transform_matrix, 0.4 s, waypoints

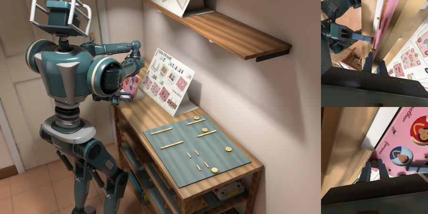R 418 -29 856, 81 -49 -32, 56 49 67, 21. L 495 -26 950, -50 -29 -82, 81 -49 -32, 12. Base. Camera -863 -1101 1879, 70 45 -55, 54 -84 -1
right matrix: 0.171 0.564 0.808 0.418 0.721 0.488 -0.493 -0.029 -0.672 0.667 -0.323 0.856; gripper: 0.021
left matrix: 0.315 0.810 -0.495 0.495 0.821 -0.494 -0.287 -0.026 -0.477 -0.316 -0.820 0.950; gripper: 0.012
base: 0.000 0.000 0.000

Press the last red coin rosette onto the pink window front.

right matrix: 0.170 0.564 0.808 0.427 0.720 0.488 -0.493 -0.034 -0.672 0.666 -0.323 0.853; gripper: 0.000
left matrix: 0.315 0.809 -0.497 0.494 0.821 -0.495 -0.285 -0.026 -0.476 -0.319 -0.820 0.942; gripper: 0.000
